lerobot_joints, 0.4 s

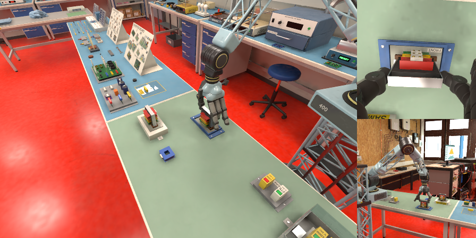R joints 72 47 53 119 -56 44 -89, 552 -280 89, 1 1 -100, -29 96 1, 80, tips 0 -54 176, 30 102 174, 0 48 178, -30 100 175. Torso joints 566. Base. Camera 826 325 653, -15 -72 -68, -97 23 -3
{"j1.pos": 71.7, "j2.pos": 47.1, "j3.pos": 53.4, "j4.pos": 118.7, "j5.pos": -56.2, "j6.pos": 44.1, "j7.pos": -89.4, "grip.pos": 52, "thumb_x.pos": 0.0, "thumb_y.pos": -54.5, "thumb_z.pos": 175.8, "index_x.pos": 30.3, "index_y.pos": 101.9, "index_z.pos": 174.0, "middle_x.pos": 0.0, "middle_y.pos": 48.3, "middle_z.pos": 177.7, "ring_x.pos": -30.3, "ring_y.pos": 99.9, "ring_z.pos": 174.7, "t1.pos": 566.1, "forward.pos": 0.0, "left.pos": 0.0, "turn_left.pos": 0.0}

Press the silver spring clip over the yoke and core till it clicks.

{"j1.pos": 71.1, "j2.pos": 47.7, "j3.pos": 52.5, "j4.pos": 118.9, "j5.pos": -57.3, "j6.pos": 43.3, "j7.pos": -88.5, "grip.pos": 43, "thumb_x.pos": 0.0, "thumb_y.pos": -41.0, "thumb_z.pos": 174.8, "index_x.pos": 30.3, "index_y.pos": 108.1, "index_z.pos": 169.6, "middle_x.pos": 0.0, "middle_y.pos": 28.4, "middle_z.pos": 174.8, "ring_x.pos": -30.3, "ring_y.pos": 99.8, "ring_z.pos": 174.8, "t1.pos": 566.1, "forward.pos": 0.0, "left.pos": 0.0, "turn_left.pos": 0.0}
